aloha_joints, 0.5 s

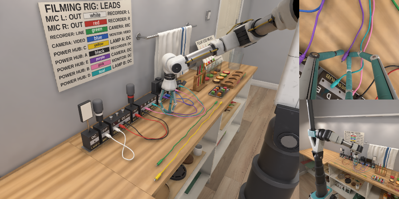R joints 55 50 -86 94 65 -70 -56, 540 -304 12, 0 0 -100, -24 97 0, 12, tips 0 -24 200, 6 3 200, -5 3 200. Torso joints 465. Base. Camera 48 555 600, 52 -72 -46, -81 -59 0
[0.968, 0.871, -1.497, 1.634, 1.136, -1.219, -0.985, 0.07, 0.000, -0.024, 0.200, 0.006, 0.003, 0.200, -0.005, 0.003, 0.200, 0.465, 0.000, 0.000, 0.000]

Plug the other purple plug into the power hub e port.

[0.964, 0.868, -1.499, 1.626, 1.135, -1.213, -0.988, 0.00, 0.000, -0.021, 0.200, 0.002, 0.001, 0.199, -0.003, 0.001, 0.199, 0.465, 0.000, 0.000, 0.000]
